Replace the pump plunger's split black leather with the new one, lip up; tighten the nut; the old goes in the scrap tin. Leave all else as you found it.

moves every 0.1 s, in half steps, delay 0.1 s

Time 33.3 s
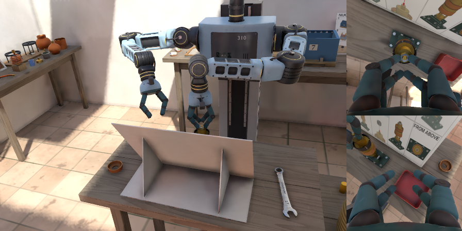C530 R472641492516582445404500472036t519474631i519526631m481526631r481474631e438598595 L515645474500600500401500487013t518515631i519486631m481492629r481506628e591598479

L485500486498350499500i499504498m500496501r500504501
L488498481500352500500t500498499i499504499m500496501r500504501
L492498479499352502500t500497499m500498501
L497498477499352502500t500495498i499508497m500502499r500498499
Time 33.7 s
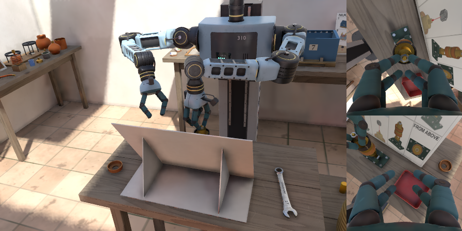C530 R472642492516582445404500472036t519474631i519526631m481526631r481474631e438598595 L511645472500600500442501419014t519515631i519485631m481488629r481510629e587598481

L501500479500352500500t500494498i499511496m500505498r500495498
L506500478500352500500t500494498m500506498r500494498e493510503
L510498480500352500500t500494498i499512496e499512502
L514500480498350499500i499511496
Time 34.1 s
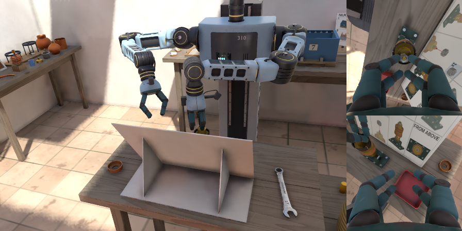C530 R472641492516582445404500472036t519474631i519526631m481526631r481474631e438598595 L511645468500600500519500402013t518515631i519485631m481491628r481507628e586599481

L518500483500358500500i499510496m500501500r500499500
L516500489500396500500t500497499i499506498m500496501r500503501
Li499506498r500504501
Lt500498499i499506498
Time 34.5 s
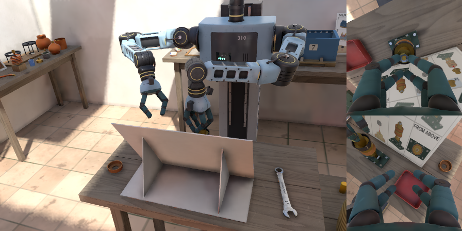C530 R472641492516582445404500472036t519474631i519526631m481526631r481474631e438598595 L513645466500600500582500442013t518514631i519485631m481492629r481507628e587601481

L504500500500492500500t500497499i499508497m500500501r500501500
Lt500495499i499512496m500504499r500496499
Lt500493498i499514495m500507498r500493498
Lt500494498i499511496m500504498r500495498
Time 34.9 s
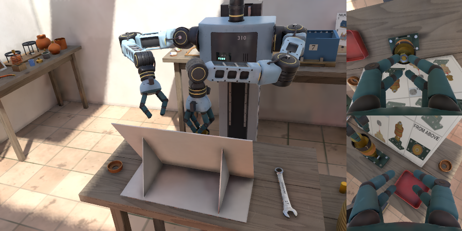C530 R472642492516582445404500472036t519474631i519526631m481526631r481474631e438598595 L513645465500600500587500451013t518514631i519485631m481490629r481509629e588601481

L502498501500510500500t500498499i500503499m500499500r500501500
L498498503500526500500t500502500i500499500m500496501r500505501
L495498509500566500500t500504500i500497500m500494501r500507501
L491500515499606502500t500505500i500496500m500493501r500507501
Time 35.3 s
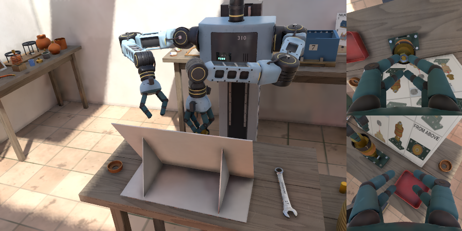C530 R472642492516582445404500472036t519474631i519526631m481526631r481474631e438598595 L513645465500600500585500447015t518515631i519484631m481491629r481508628e587601481

L490500520499638502500t500503500
L492498525499652502500m500496501r500504501
L496498526500658500500t500501500m500496501r500505501
L502498527500660500500m500496501r500505501
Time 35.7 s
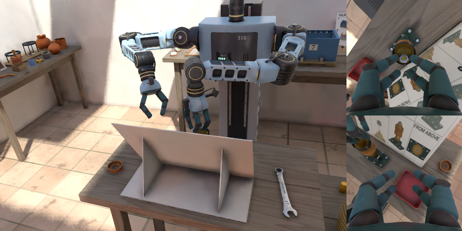C530 R472641492516582445404500472036t519474631i519526631m481526631r481474631e438598595 L511645468500600500536500407022t518519631i519480631m481484630r481514629e586600481

L508498526500660500500r500504501
L513498524499660502500
L518498520500660500500
L522498518500660500500
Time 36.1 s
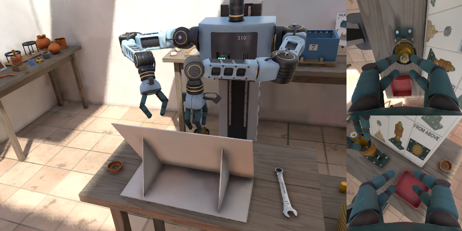C530 R472642492516582445404500472036t519474631i519526631m481526631r481474631e438598595 L511644472500600500451500413024t518520631i519480631m481481631r481519631e587598481

L525498513500660500500r500501500
L527500509500660500500e522502490
L528500503500660500500m500499500e522502490
L527500498500660500500e524502491
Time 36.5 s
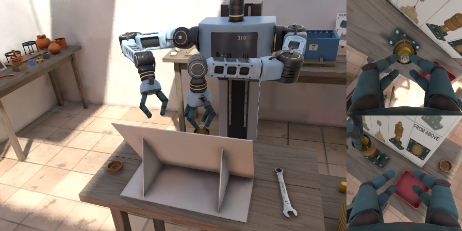C530 R472641492516582445404500472036t519474631i519526631m481526631r481474631e438598595 L515644474500600499402500482024t518520631i519480631m481481631r481520631e591598479

L526498492500660500500e521498492
L523498486500660500500
L520498482500660500500
L515498479500660500500
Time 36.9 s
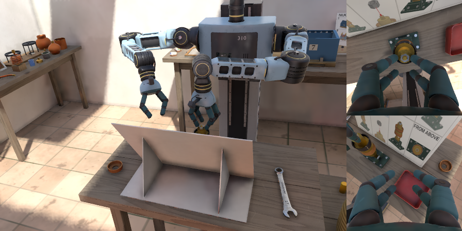C530 R472641492516582445404500472036t519474631i519526631m481526631r481474631e438598595 L518644473500600499424500565024t518520631i519480631m481480631r481520631e595598477

L509498477500660500500
L505498477500660500500
L499500478500662500500
L495500478500662500500
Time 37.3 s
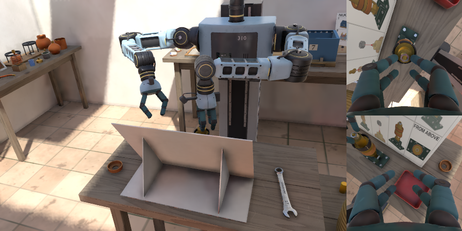C530 R472641492516582445404500472036t519474631i519526631m481526631r481474631e438598595 L520644469500600500501500600024t518520631i519480631m481480631r481520631e596596477

L489498479500660500500
L487498483500652500500
L490498489500612500500
hold
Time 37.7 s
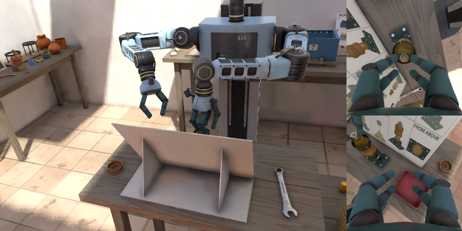C530 R472641492516582445404500472036t519474631i519526631m481526631r481474631e438598595 L518644466500600500577500563024t518520631i519480631m481480631r481520631e594595478

hold
hold
hold
hold
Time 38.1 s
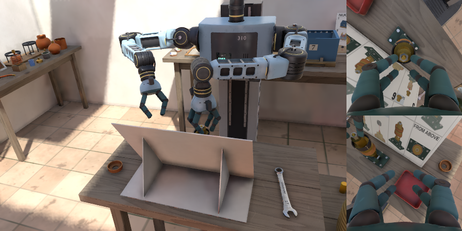C530 R472641492516582445404500472036t519474631i519526631m481526631r481474631e438598595 L517644465500600500592500539024t518520631i519480631m481480631r481520631e593595478

L501498503500496500500t500496500i500506499m500504500r500496500
L502498504500492500500
L502498504499484502500t500496500m500504500r500496500
L507500504499470502500t501500500i500501500m500501500r500499500
L512500507500434500500t500495498i500509497m500508497r500491497
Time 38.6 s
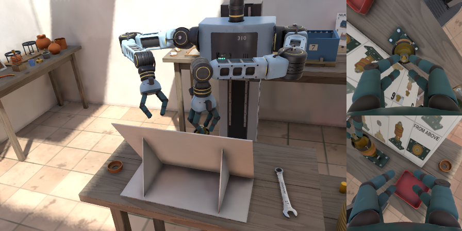C530 R472642492516582445404500472036t519474631i519526631m481526631r481474631e438598595 L517644465500600500590500543016t518516631i519484631m481483631r481517631e593595478

L516500512500394500500t500488495i500520491m500519492r500481492
L516498519500364500500t500482492i500528485m500526486r500474486
L514498523500348500500t500484493m500519490r500481490
L511498525500342500500i500525487m500515492r500486492e508510498
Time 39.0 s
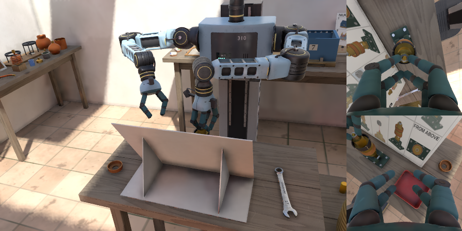C530 R472642492516582445404500472036t519474631i519526631m481526631r481474631e438598595 L519644467500600500561500579011t518514630i519486630m481494627r481505627e595595477

L507500527500342500500t500486495i500523489m500513494r500487494e503512499
L501502526500340500500t500490497i500519492m500510496r500490496e495512501
L496506526501342498500t500494498i500514494m500509496r500491496e491512504
L491506523501340498500t500497499i500510496m500506498r500494498e487512506
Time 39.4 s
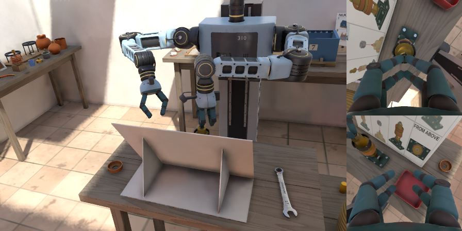C530 R472641492516582445404500472036t519474631i519526631m481526631r481474631e438598595 L520643470500600499479500598001t519509628i519492628m481494627r481505627e596596477

L486506520503340499500t500499500i500506498m500502499r500498499
L481506516501340498500t500501500i500503499m500499500r500501500
L479506511501340498500t500502501i500501500m500497501r500503501
L478506505501342498500t500503502i500499501m500496502r500504502
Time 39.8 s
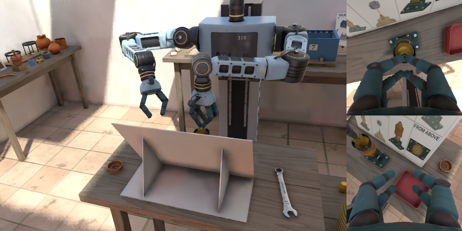C530 R472641492516582445404500472036t519474631i519526631m481526631r481474631e438598595 L517643473500600500411500546001t519509628i519492628m481493628r481507628e594597478

L477506500500342500500i500500501m500498501r500502501
L478508494500340500500t500501501i500501500m500500499r500500499
L478508489500340500500t500502501i500501500m500500499r500500499
L483508485502340501500t500503501i500499500m500498500r500502500
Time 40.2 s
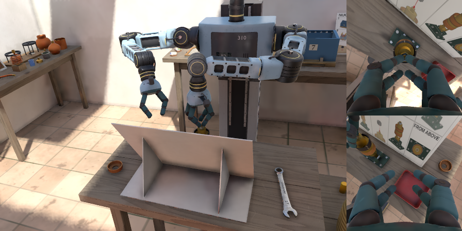C530 R472641492516582445404500472036t519474631i519526631m481526631r481474631e438598595 L514643474500600499407500462001t519510629i519492629m481490629r481509629e589598480

L486508480502340501500m500498501
L493508477502340501500t500501501i500501500m500501500r500499500
L497508475500340500500t500498500i500505498m500506498r500494498e486514508
L504508474500340500500t500497499i500507497m500508497r500492497
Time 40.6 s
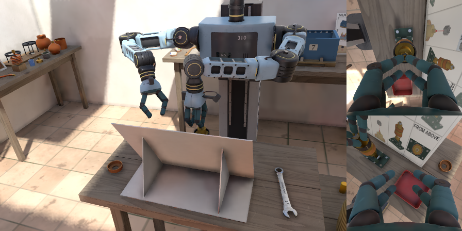C530 R472641492516582445404500472036t519474631i519526631m481526631r481474631e438598595 L511643471500600500470500405002t519510628i519492628m481489629r481510629e586598481

L510508476500340500500r500494498
L515508479500340500500t500498500i500505498m500502499r500498499
L519508481500348500500t500499501i500504499m500501500r500499500
L517508487499390502500i500503499r500499500
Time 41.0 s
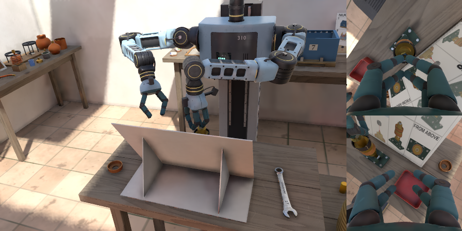C530 R472641492516582445404500472036t519474631i519526631m481526631r481474631e438598595 L511643467501600500554500416002t519510628i519492628m481493628r481506628e586599482

L511508493499436502500m500500501r500501500
Lt500502501i500501500m500498501r500502501
Lt500503501i500500501m500497501r500503501
Lt500504502i500498501m500496501r500504502
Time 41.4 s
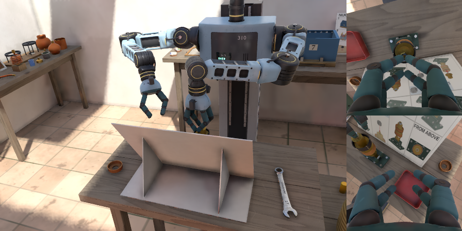C530 R472641492516582445404500472036t519474631i519526631m481526631r481474631e438598595 L513643465500600500587500450001t519509629i519491629m481492629r481508628e587600481

Lt500504502i500497501m500496501r500504501
L503508499500502500500t500504502m500496501r500504501
L502508501500510500500t500506502i500495502m500496501r500504501
L501508503500526500500t500509502i500491502m500494501r500506501
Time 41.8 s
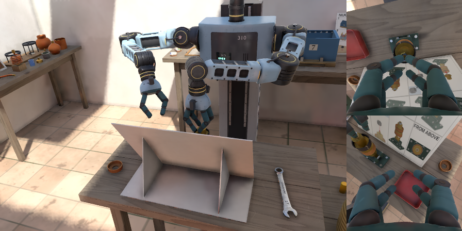C530 R472641492516582445404500472036t519474631i519526631m481526631r481474631e438598595 L513643465500600500588500452002t519509629i519491629m481488630r481512630e587600481

L495508509499566502500t500511502i500489502m500493501r500507501
L490508513499606502500t500510502i500489502
L489504519499636502500t500505501i500492501
L493498524499650502500t500501501i500497501
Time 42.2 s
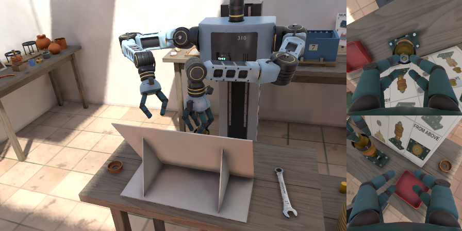C530 R472642492516582445404500472036t519474631i519526631m481526631r481474631e438598595 L512644466500600500571500429021t519519630i519482630m481482631r481518631e586600481

L498498527499654502500
L503498525500656500500i500501500
L507498523500656500500
L512500523500656500500
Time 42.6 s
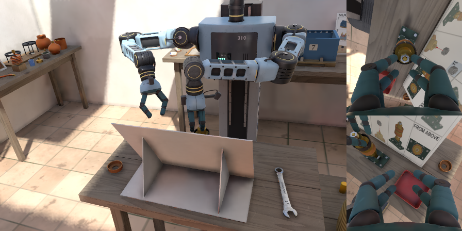C530 R472641492516582445404500472036t519474631i519526631m481526631r481474631e438598595 L511644470500600500495500400025t519520631i519479631m481480631r481520631e586599481

L515500521500656500500
L519500519500656500500
L524498514500656500500
L526498511502656501500e522502490
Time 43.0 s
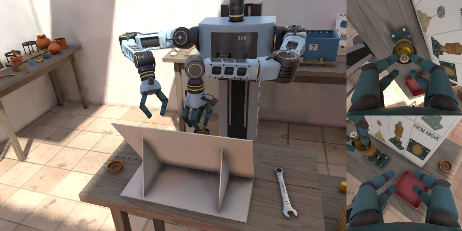C530 R472641492516582445404500472036t519474631i519526631m481526631r481474631e438598595 L512644473500600500421500438024t519520631i519480631m481480631r481520631e588598480

L527498505502656501500e522502490
L527500498500656500500e524504491
L526500492500656500500
L525500489500656500500
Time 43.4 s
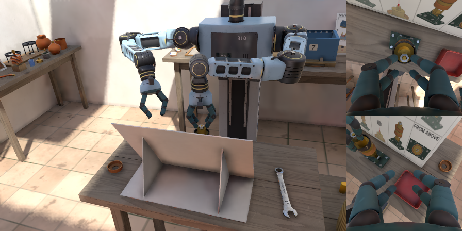C530 R472641492516582445404500472036t519474631i519526631m481526631r481474631e438598595 L516644474500600500402500519024t519520631i519480631m481480631r481520631e592598478

L521498485500656500500
L518498483500656500500
L512498479500656500500
L507500476500656500500
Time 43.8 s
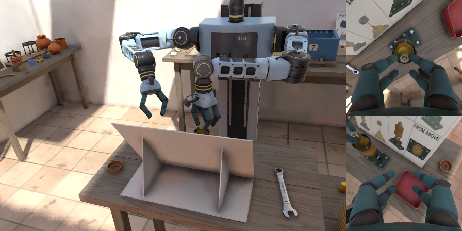C530 R472641492516582445404500472036t519474631i519526631m481526631r481474631e438598595 L519644472500600500450500587024t519520631i519480631m481480631r481520631e595597477

L502500478502656501500
L497500477502656501500
L491498480500656500500
L490498482499648502500
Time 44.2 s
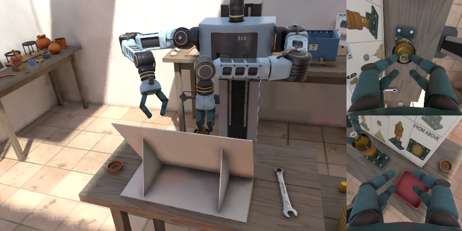C530 R472641492516582445404500472036t519474631i519526631m481526631r481474631e438598595 L520644468500600500533500594024t519520631i519480631m481480631r481520631e595596477

L491498488499608502500
hold
L499498497500526500500
L502500501
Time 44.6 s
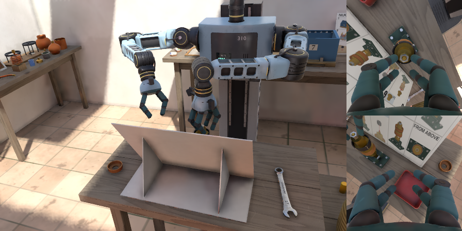C530 R472641492516582445404500472036t519474631i519526631m481526631r481474631e438598595 L518644465500600500584500555024t519520631i519480631m481480631r481520631e593595478

hold
hold
L503498502500496500500t500494499i500505500m500504500r500495500
L503498502500492500500
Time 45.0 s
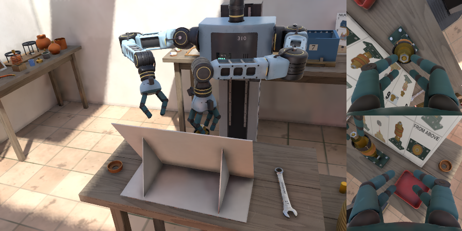C530 R472641492516582445404500472036t519474631i519526631m481526631r481474631e438598595 L518644465500600500586500551024t519520631i519480631m481480631r481520631e593595478

L505498503500484500500t500495500m500504500
L507498504500470500500t500497499i500504499m500504499r500496499
L511500509500434500500t500491497i500514495m500513495r500487495
L514500515500396500500t500486494i500522490m500521490r500479490
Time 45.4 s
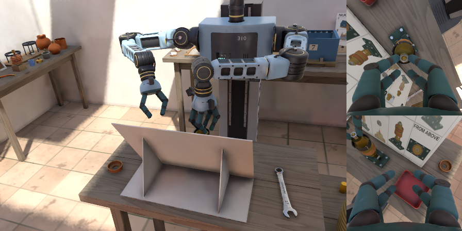C530 R472641492516582445404500472036t519474631i519526631m481526631r481474631e438598595 L518644466500600500579500561015t518515631i519484631m481486630r481514630e593595478

L514498520500366500500t500487494i500520491m500517492r500483492
L512498523500352500500t500488495i500518492m500509496r500491496
L508498526500348500500t500491497i500515494m500506498r500494498
L503498525500346500500t500492498i500513495m500504499r500496499e500510500
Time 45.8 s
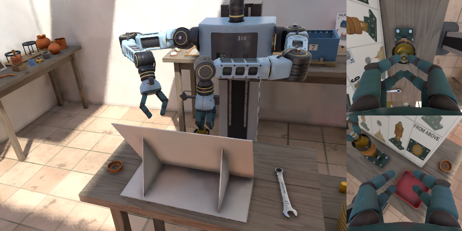C530 R472641492516582445404500472036t519474631i519526631m481526631r481474631e438598595 L520644469500600500521500598012t518513630i519485631m481494627r481506627e596596477

L497498524500346500500t500493498i500512496m500503499r500497499e496512502
L493498524500344500500t500494498i500510497m500501500r500499500
L488500521500344500500t500495498i500507497m500499500r500501500
L485500517500344500500t500496499i500505498m500497501r500503501
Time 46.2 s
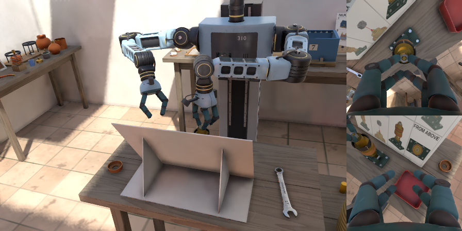C530 R472641492516582445404500472036t519474631i519526631m481526631r481474631e438598595 L519644472500600500441500581013t518514631i519485631m481493628r481506628e595597477

L481500512500344500500t500497499i500504498m500497501r500504501
L480500509500344500500i500503499m500496501
L479500504500344500500t500497499m500497501r500503501
L479500499500346500500i500505499m500499501r500500501
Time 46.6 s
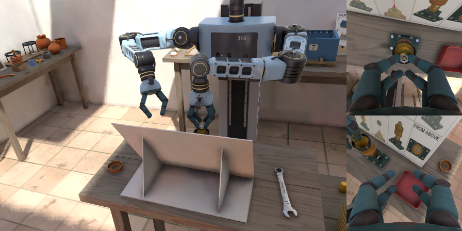C530 R472642492516582445404500472036t519474631i519526631m481526631r481474631e438598595 L515644474500600500400500508014t518514631i519484631m481489629r481510629e592598478

L481500493500346500500t500495498i500507498m500503499r500498499
L483498490500346500500i500508498m500504499r500496499
L486498485500344500500i500507498m500503499r500498499
L490500482500344500500m500501500e479512511
